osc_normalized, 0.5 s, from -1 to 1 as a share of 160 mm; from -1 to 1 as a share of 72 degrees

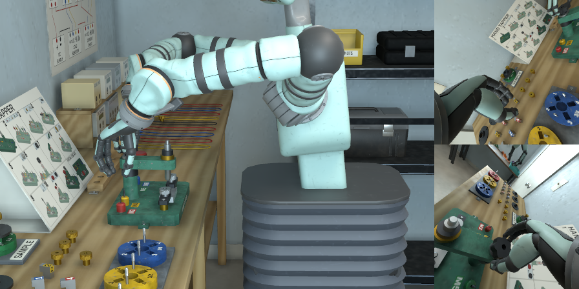R 457 49 159, 1 -2 -100, 38 93 -2, 49, tips 13 8 105, 20 70 105, 5 70 105. L 403 454 219, 0 0 -100, -94 34 0, 19, tips 13 -24 105, 20 -55 105, 5 -55 105. Base. Camera 127 1760 617, 6 -96 -26, -100 -6 -1

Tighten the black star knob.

[0.003, -0.001, -0.002, -0.001, 0.006, 0.791, -0.24, 0.000, 0.000, 0.000, 0.000, 0.000, 0.000, 0.000, 0.000, 0.000, 0.001, 0.002, -0.001, 0.000, 0.000, 0.000, 0.52, 0.000, 0.000, 0.000, 0.000, 0.000, 0.000, 0.000, 0.000, 0.000, 0.000, 0.000, 0.000]
